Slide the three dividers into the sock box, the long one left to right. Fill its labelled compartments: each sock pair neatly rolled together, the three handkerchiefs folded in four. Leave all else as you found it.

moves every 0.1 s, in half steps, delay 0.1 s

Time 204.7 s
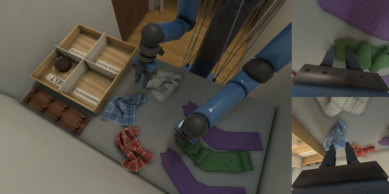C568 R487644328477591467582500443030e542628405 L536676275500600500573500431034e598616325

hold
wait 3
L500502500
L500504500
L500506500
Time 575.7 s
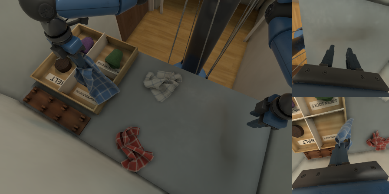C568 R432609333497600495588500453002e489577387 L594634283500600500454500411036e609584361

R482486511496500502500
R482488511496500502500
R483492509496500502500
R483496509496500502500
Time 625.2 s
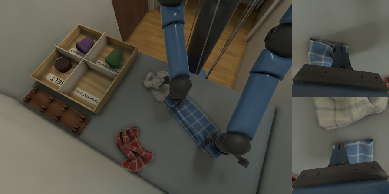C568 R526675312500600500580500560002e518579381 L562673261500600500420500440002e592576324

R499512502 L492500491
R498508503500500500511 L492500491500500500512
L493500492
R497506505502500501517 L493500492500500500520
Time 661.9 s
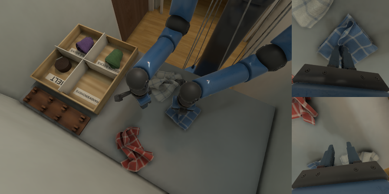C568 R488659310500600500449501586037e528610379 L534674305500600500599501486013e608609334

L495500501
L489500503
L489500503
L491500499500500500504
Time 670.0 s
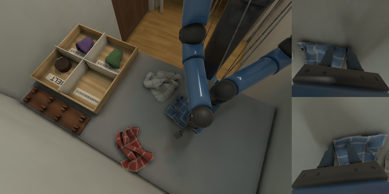C568 R542676287500600509424494565037e540605361 L559677307489599500575509434038e635613346

R499502502500500500493 L497504501500500500492
R495500504 L495502504
R494500506500500500486 L492500507500500500490
R493500508 L492502507500500500490
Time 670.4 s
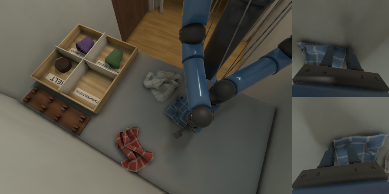C568 R541677288500600509424494565023e539605362 L558677308489599500575509434029e635613346

R492500507500500500490 L493502505500500500490
R493502505500500500490 L493504508500500500490
R494502506500502500493 L493504508500500500490
R493502508500502500493 L492504509502500501491
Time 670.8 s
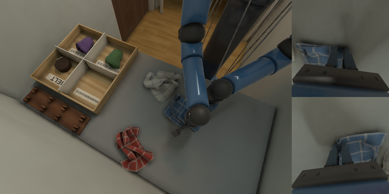C568 R540676289500600509424495565007e539606363 L556677309489599500575508434010e634613345

R492506507 L496506507502500501495
R495504504 L498504503500500500495
L499506502501500498495
hold
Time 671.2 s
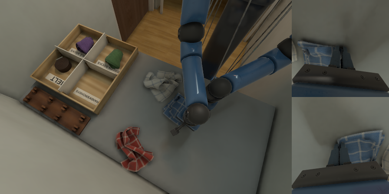C568 R539676290500600509424494565007e539606364 L555677310488599500575509434008e634613345

R497504501
hold
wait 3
R499496502500498500500 L502498501
R499490502 L502488501
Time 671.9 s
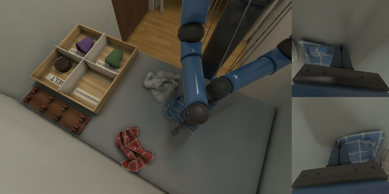C568 R539676290500600509424494565006e539607364 L555677310488599500575509434006e633613345

R497484501 L502480501499498497500
R497478501 L501476503499498497490
R499476502498498499495 L498476503500498500500
R498476503 L496474502500498500500
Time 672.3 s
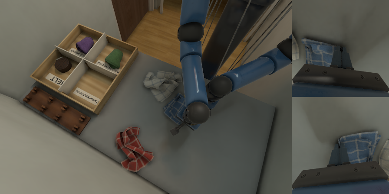C568 R538672291500600509424495565004e539607366 L555673310490599500576508435005e633613345

R496474502499502497500 L496472502499500497500
R495470504499504497500 L496470502499504497500
R493468505498504499500 L495468504
R492468507497504498500 L494466506498504499500
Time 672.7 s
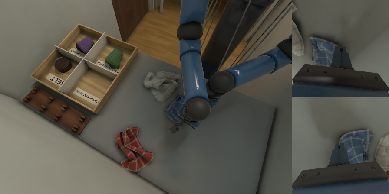C568 R537666291502600507424497565003e538608367 L555666311491600499575507434005e632613344

R491464508498504496500 L494464506499506497500
R490464510499504497500 L496466507499504497500
R494478506 L498480503
R497494501500502500500 L499494502
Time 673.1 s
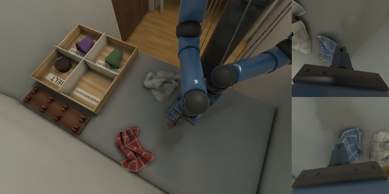C568 R535659293504600506426499568003e537608369 L553659312492600499573505432005e631613344

hold
hold
R500500500
hold
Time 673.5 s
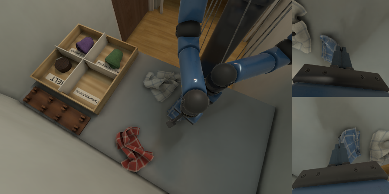C568 R535659293504600506427499568003e537608369 L553659312492600499573505432005e631613344

L500500500
hold
hold
hold
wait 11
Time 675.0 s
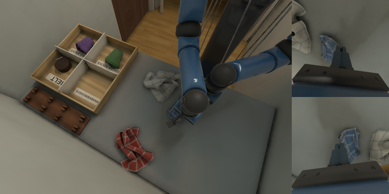C568 R535659293504600506427499568003e537608369 L553659312492600499573505432005e630613344

hold
hold
hold
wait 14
R494484499498506499500 L499484495498508499500
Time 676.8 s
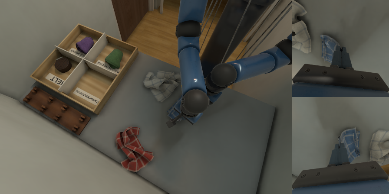C568 R535659293504600506427499568003e537608369 L553659312492600499573505432005e630613344

R488470497498514499500 L497468489497516498500
R486466496498518499500 L495464488495518497500
R486466496498516499500 L497468489496516495500
R488470497500516500500 L496470486498516496500
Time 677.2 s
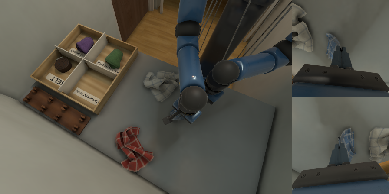C568 R533652293506600504435501576003e536608369 L552652309493600497564502424005e627613342

R488472497500518500500 L497472485498516496500
R490476497498518499500 L497476485497516498500
R490480497498516499500 L497478485497518498500
R491484499498518499500 L497482485497520498500
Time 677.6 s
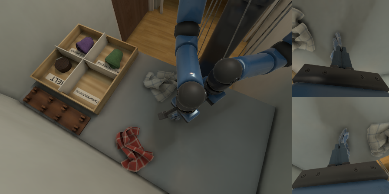C568 R530647292507600502446502584003e535608368 L552646306495600495554499416005e624612341

R493486500498522499500 L498486483497522498500
R493488500499524502500 L499488481498524499500
R491488499499526502500 L498488480500524500500
R491488499498524499500 L500490479498524499500
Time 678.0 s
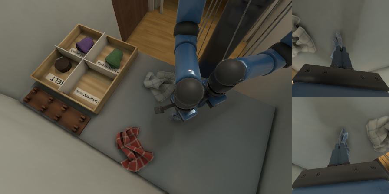C568 R528644292507600500462503592003e535608368 L551644302495600495538497408004e621612339

R493490500498524499500 L501490478497524501500
R493492500500524500500 L501490478497524501500
R493492500500524500500 L500492479498524499500
R495492501498524499500 L500492479498524499500
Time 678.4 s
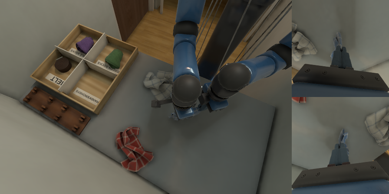C568 R527642292507600498479504598003e534608368 L551642297494600494520496402004e620612337

R495494501498524499500 L500492479498524499500
R496494500498524499500 L499494481498524499500
R497494501497524501500 L498496483498524499500
R496496502499522502500 L496496484498522499500
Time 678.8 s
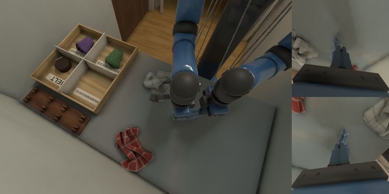C568 R526640292507600495498506600003e534608370 L551641293493600495502495400004e618611336

R496498502500520500500 L496496484500520500500
R497496501500518500500 L497496485499518502500
R499496502500518500500 L496496486499518502500
R498496503500518500500 L495496488500518500500
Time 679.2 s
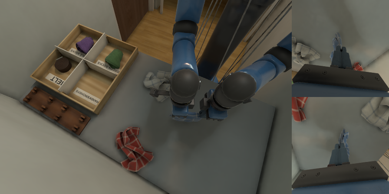C568 R525640292506600494512506599003e534608370 L550640289492600495487494401004e617611334

R498498503499518502500 L495498488500518500500
R498498503499518502500 L496498486498518499500
R501498503498518499500 L496498486498518499500
R500498504498518499500 L495496488500518500500
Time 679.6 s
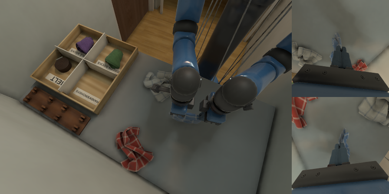C568 R525639293505600492526507596003e534609372 L549639286492600496473494404004e615610332

R500498504500518500500 L495496488499518502500
R500498504500518500500 L495498488499518502500
R500498504500518500500 L496500491500518500500
R501498505500518500500 L496498491498518499500
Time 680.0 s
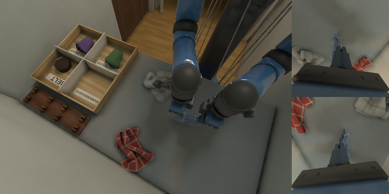C568 R525639294504600491539507592003e535609373 L548639284491600497460493408004e613610330

R502498504500518500500 L496498491498518499500
R501500503
R499500502500504500500 L498500499500504500500
hold
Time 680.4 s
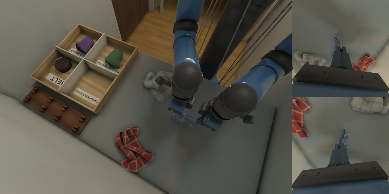C568 R525639295503600491547507588003e535610374 L548639282491600497453493412004e613609329

R500498500
hold
hold
R500496500 L500496500
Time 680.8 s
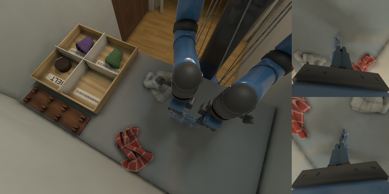C568 R525639295503600491547507588003e535609374 L548639283491600497453493412004e612609329

R500484500e500484500 L500484500e500484500
R500468500e502466501 L500466500e502466501
R500454500e500456500 L502454501e500456500
R502448501e501456498 L502448501e498456499
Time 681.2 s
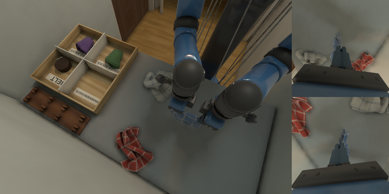C568 R525632294503600491547507588003e535603373 L548632282491600497453493412004e612603329

R500448500e499458497 L500448500e498458499
R500456500e500460500 L500456500e500460500
R500470500e501462505 L500470500e503462502
Re501476505 L500488500e505476503
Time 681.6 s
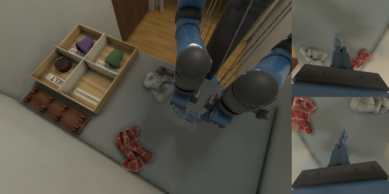C568 R525623294503600491547507588003e535594373 L548623282491600497453493412004e612594329

hold
hold
hold
hold
hold
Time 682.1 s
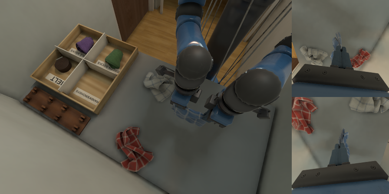C568 R525623294503600491547507588003e535593374 L548623282491600497453493412004e612593329

hold
R499498502
hold
hold
hold
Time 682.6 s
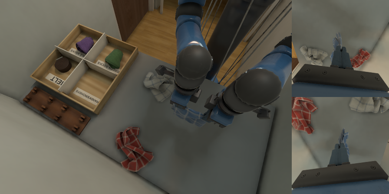C568 R525623295503600491547507588003e535593374 L548623282491600497453493412004e612593329

hold
hold
hold
hold
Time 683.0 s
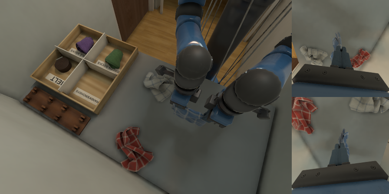C568 R525623295503600491547507588003e535593374 L548623282491600497453493412004e612593329

hold
hold
hold
hold
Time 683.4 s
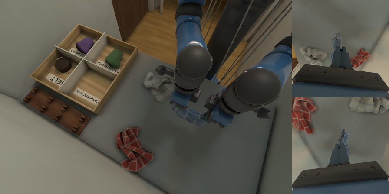C568 R525623295503600491547507588003e535593374 L548623283491600497453493412004e613593329

hold
hold
hold
hold
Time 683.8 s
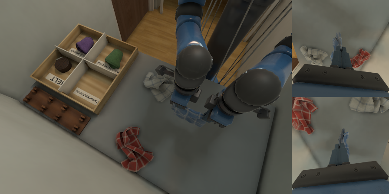C568 R525623295503600491547507588003e535593374 L548623282491600497453493412004e613593329

hold
hold
hold
hold
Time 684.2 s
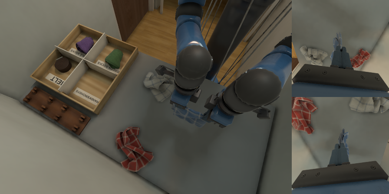C568 R525623295503600491547507588003e535593374 L548623282491600497453493412004e612593329

hold
hold
hold
hold
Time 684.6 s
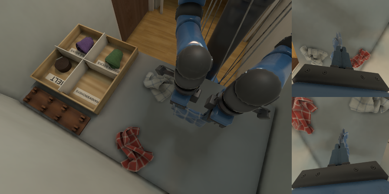C568 R525623295503600491547507588003e535593374 L548623282491600497453493412004e612593329

hold
hold
hold
hold
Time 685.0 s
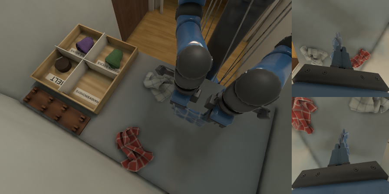C568 R525623295503600491547507588003e535593374 L548623282491600497453493412004e612593329

hold
hold
hold
hold
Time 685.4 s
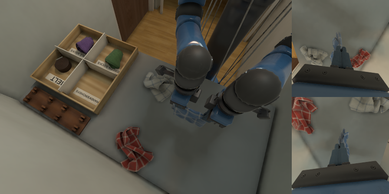C568 R525623295503600491547507588003e535593374 L548623282491600497453493412004e612593329

hold
hold
hold
hold
